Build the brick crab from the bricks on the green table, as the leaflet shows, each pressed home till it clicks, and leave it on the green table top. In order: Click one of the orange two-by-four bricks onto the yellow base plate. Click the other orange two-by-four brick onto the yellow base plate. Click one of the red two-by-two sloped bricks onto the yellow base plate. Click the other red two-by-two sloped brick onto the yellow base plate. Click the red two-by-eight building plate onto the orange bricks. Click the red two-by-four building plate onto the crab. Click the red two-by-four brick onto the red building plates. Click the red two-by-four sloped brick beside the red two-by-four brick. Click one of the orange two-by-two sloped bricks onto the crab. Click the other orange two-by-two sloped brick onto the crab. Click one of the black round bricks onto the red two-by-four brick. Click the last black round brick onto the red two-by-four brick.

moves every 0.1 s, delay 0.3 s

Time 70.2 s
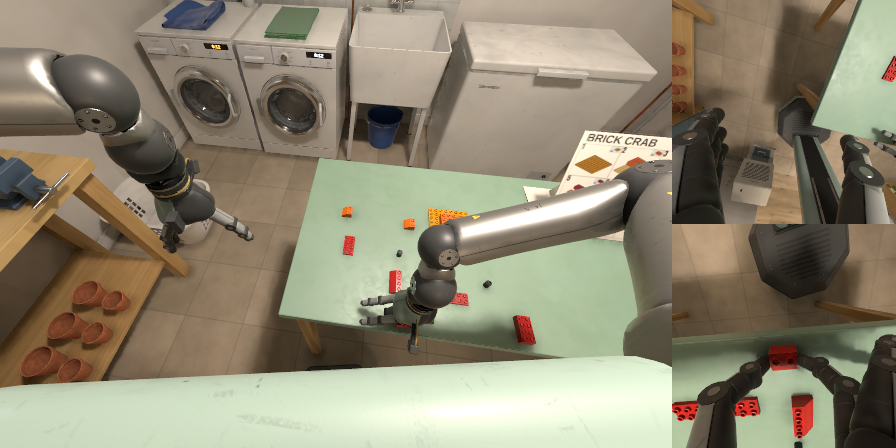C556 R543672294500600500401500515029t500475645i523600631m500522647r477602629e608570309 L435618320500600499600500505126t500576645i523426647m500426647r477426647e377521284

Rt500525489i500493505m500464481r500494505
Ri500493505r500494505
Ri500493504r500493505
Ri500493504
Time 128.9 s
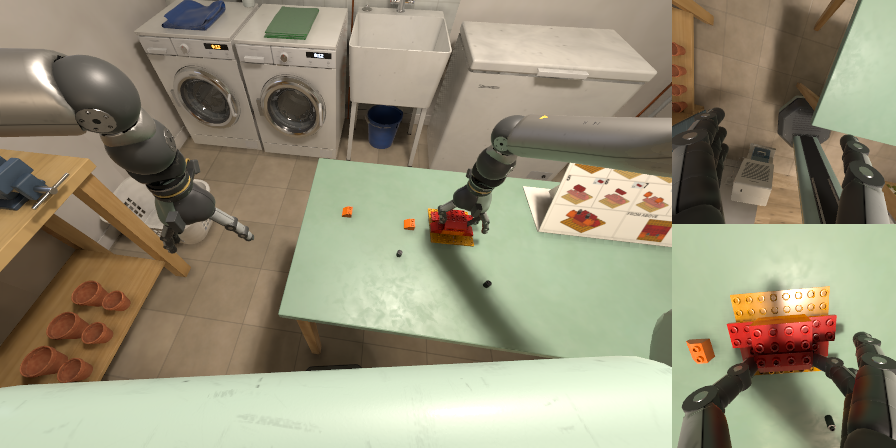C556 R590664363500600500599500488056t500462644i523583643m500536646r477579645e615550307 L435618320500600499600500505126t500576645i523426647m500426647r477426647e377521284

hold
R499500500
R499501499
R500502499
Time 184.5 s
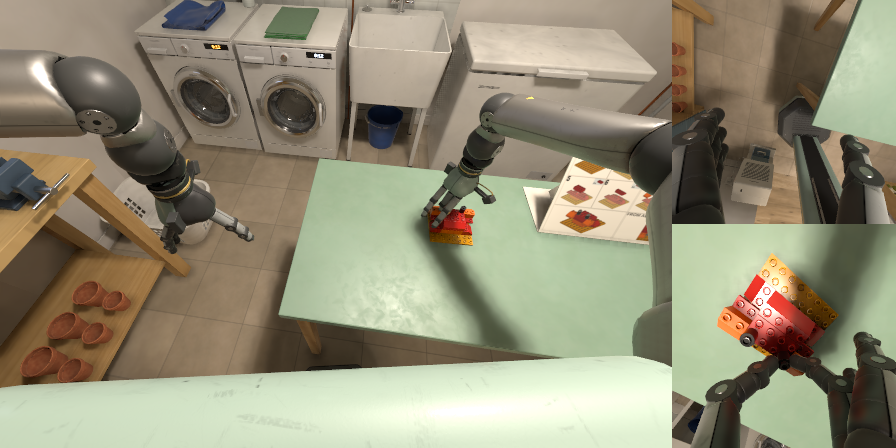C556 R585660374499600499420498440010t500485644i523583643m500513646r477577645e607557312 L435618320500600499600500505126t500576645i523426647m500426647r477426647e377521284

R500506498
R500506498499499500500
R500506498
hold
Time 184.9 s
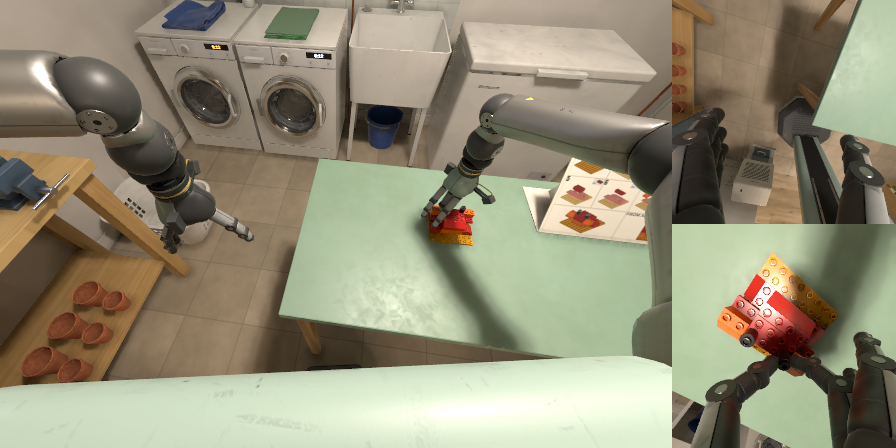C556 R585660375499600499420498441009t500485644i523583643m500513645r477577645e607557312 L435619320500600499600500505126t500576645i523426647m500426647r477426647e377521284

R500507498
hold
R500500499500500500500
Rm500483494
R500501500
hold
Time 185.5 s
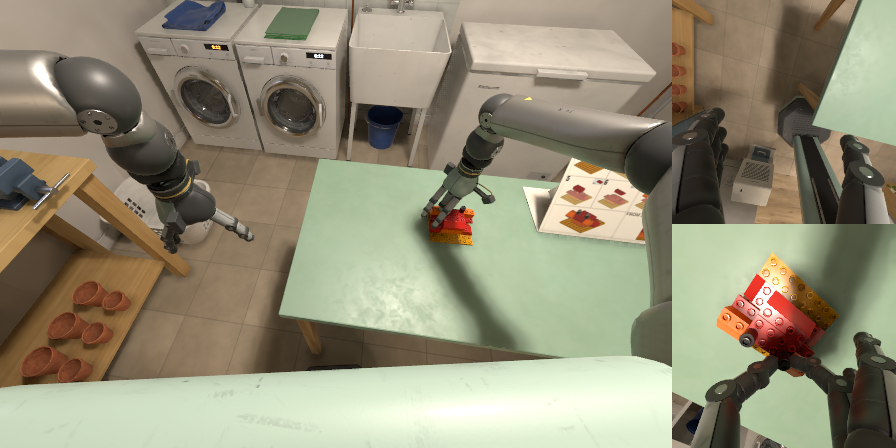C556 R585661375499600498420498440009t500485644i523583643m500512645r477577645e607557313 L435619320500600499600500505126t500576645i523426647m500426647r477426647e377521284

hold
R500499499
hold
hold
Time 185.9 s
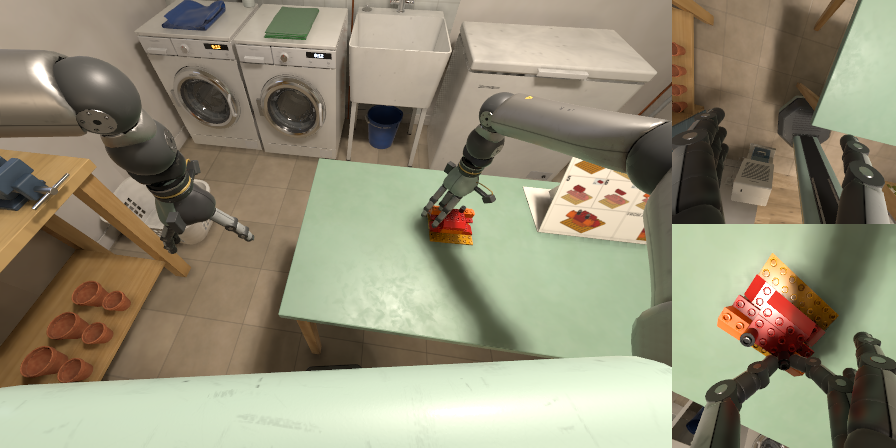C556 R585660375499600498420498440010t500485644i523583643m500513646r477577645e607557312 L435618320500600499600500505126t500576645i523426647m500426647r477426647e377521284

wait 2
R500500499t500505498m500492497
R500501498t500499500m500499500
R500502498m500501500
hold
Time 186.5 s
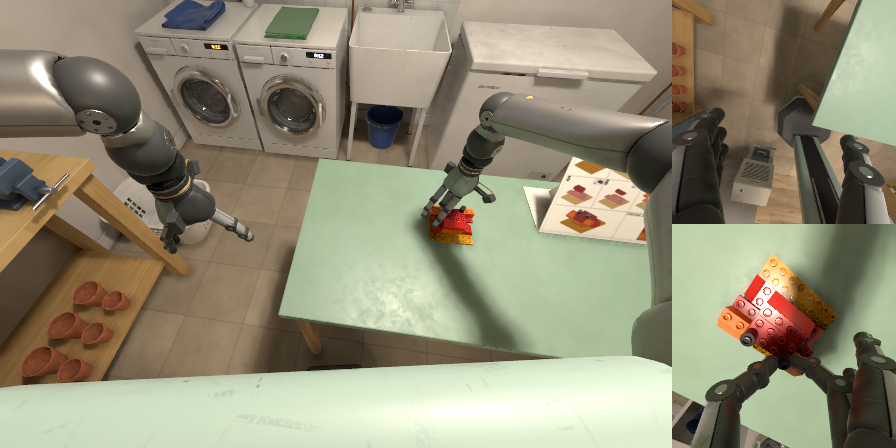C556 R585660375499600498420498440010t500485644i523583643m500513646r477577645e607557312 L435618320500600499600500505126t500576645i523426647m500426647r477426647e377521284

Rt500499500m500501500
Rt500498500m500501500
Rt500496500m500504500
R500499499
Ri500505497r500507497
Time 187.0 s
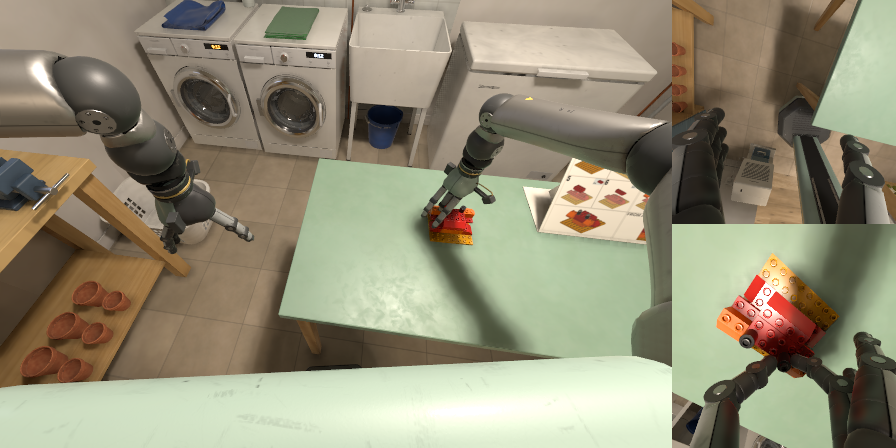C556 R585661374499600498420498440014t500483644i523583643m500515646r477577645e607557312 L435618320500600499600500505126t500576645i523426647m500426647r477426647e377521283

Ri500511493m500502500r500516491
Ri500511492m500502500r500517491
R500498499t500499500i500510492r500515490
Ri500510492r500511492
Rr500505496
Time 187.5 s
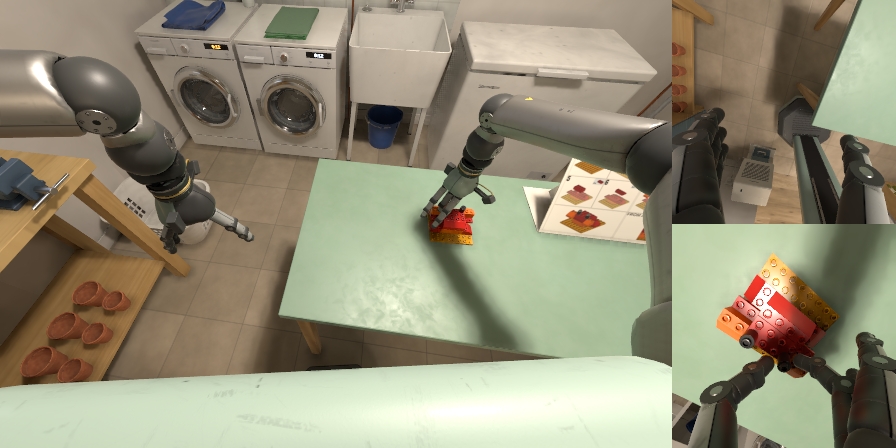C556 R585661375499600498420498440021t500480644i523587641m500518646r477583642e607557312 L435618320500600499600500505126t500576645i523426647m500426647r477426647e377521284

Rr500507494
Ri500503498r500504496
hold
R500491498
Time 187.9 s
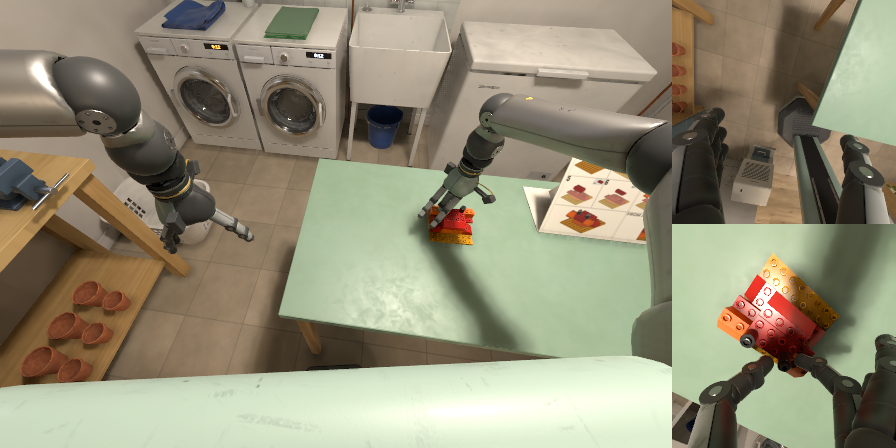C556 R585660375499600498420498440023t500479644i523600632m500520646r477598633e607557312 L435618320500600499600500505126t500576645i523426647m500426647r477426647e377521283

R500480498t500499500m500501500
R500471498t500495500m500505500
R501466497t500492500m500508500e503479498
R506461492t500489500m500510500e509471494
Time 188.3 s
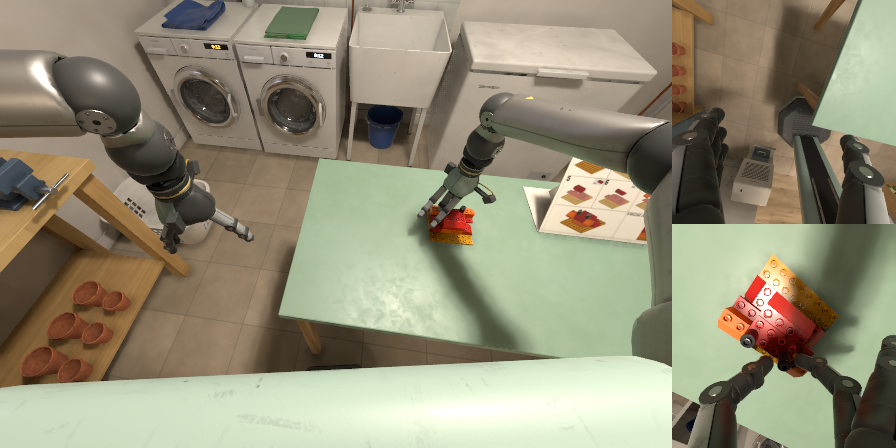C556 R585659374499600498420498440023t500479644i523603629m500520646r477602630e607556312 L435618320500600499600500505126t500576645i523426647m500426647r477426647e377521283

R511455485501500499500t500488500m500511500e513466488
R518459477t500487500m500512500e520469480
R523469470500500499500t500487500m500512500e524475474
R522482470500500499500t500489500m500510500
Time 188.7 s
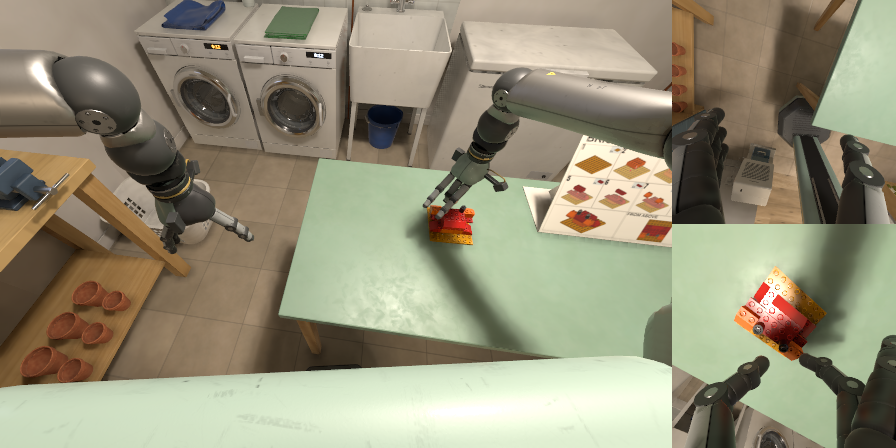C556 R586645373498600499420498440036t500473644i523603629m500527646r477602629e611547309 L435618320500600499600500505126t500576645i523426647m500426647r477426647e377521283

R519492475
R513500483500500500500t500496500
R507503491
R502503495
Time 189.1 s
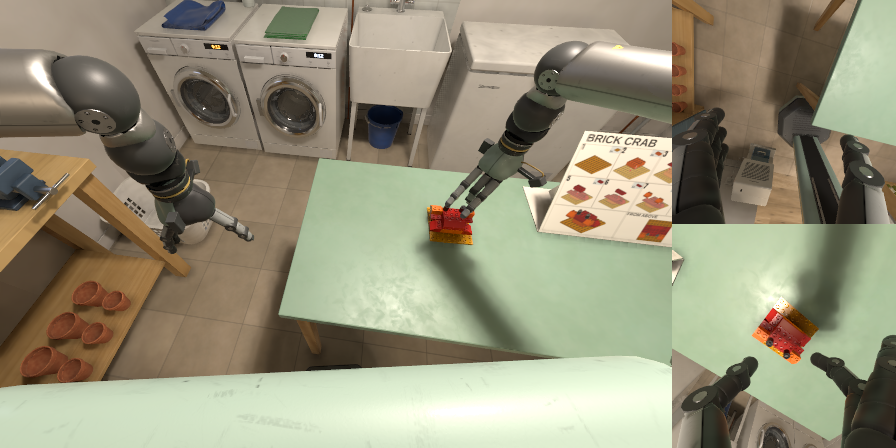C556 R594632363500600500420500440063t500459645i523603629m500540647r477602629e622536299 L435618320500600499600500505126t500576645i523426647m500426647r477426647e377521284

hold
hold
hold
R500499499
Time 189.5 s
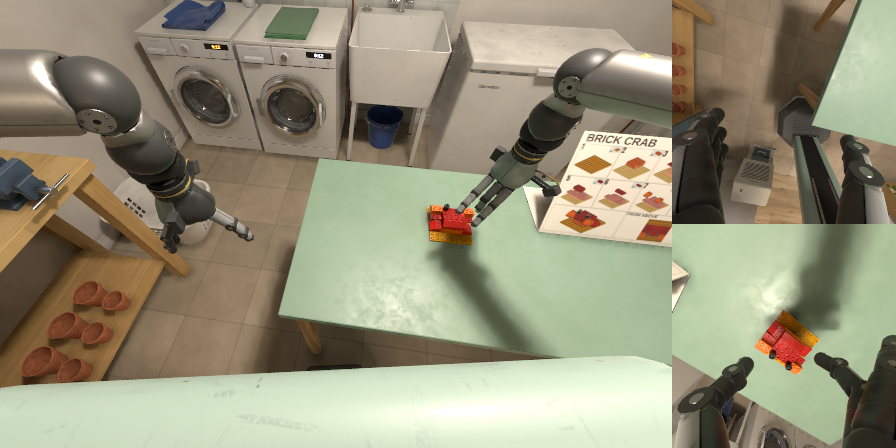C556 R598633358500600500420500440069t500456645i523603629m500543647r477602629e626537294 L435618320500600499600500505126t500576645i523426647m500426647r477426647e377521284

hold
hold
hold
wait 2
R499499498
